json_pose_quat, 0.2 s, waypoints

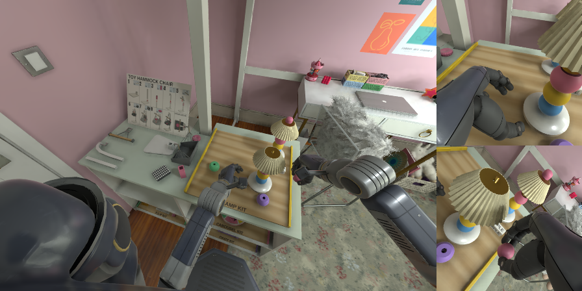R 444 -152 196, 1 0 -100, 96 29 1, 21, tips 15 28 124, 24 64 125, 7 64 125, -10 41 58, -22 41 53. L 442 38 87, 39 -55 -74, -87 -49 -8, 58, tips 15 -10 124, 23 -83 126, 6 -83 125, -10 -40 66, -21 -39 59. Base. Camera 93 36 678, 63 20 -75, 31 -95 1
{"right": {"position": [0.444, -0.152, 0.196], "rotation": [0.004, 0.597, 0.802, 0.001], "gripper": 0.021, "thumb": [0.015, 0.028, 0.124], "index": [0.024, 0.064, 0.125], "middle": [0.007, 0.064, 0.125], "ring": [-0.010, 0.041, 0.058], "little": [-0.022, 0.041, 0.053]}, "left": {"position": [0.442, 0.038, 0.087], "rotation": [0.146, 0.799, -0.482, 0.330], "gripper": 0.058, "thumb": [0.015, -0.010, 0.124], "index": [0.023, -0.083, 0.126], "middle": [0.006, -0.083, 0.125], "ring": [-0.010, -0.040, 0.066], "little": [-0.021, -0.039, 0.059]}, "base": [0.000, 0.000, 0.000]}

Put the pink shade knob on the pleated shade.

{"right": {"position": [0.453, -0.134, 0.243], "rotation": [0.000, 0.600, 0.800, -0.001], "gripper": 0.006, "thumb": [0.016, 0.042, 0.120], "index": [0.023, 0.057, 0.123], "middle": [0.006, 0.057, 0.123], "ring": [-0.010, 0.041, 0.057], "little": [-0.021, 0.042, 0.051]}, "left": {"position": [0.442, 0.037, 0.087], "thumb": [0.015, -0.011, 0.124], "index": [0.024, -0.083, 0.126]}}
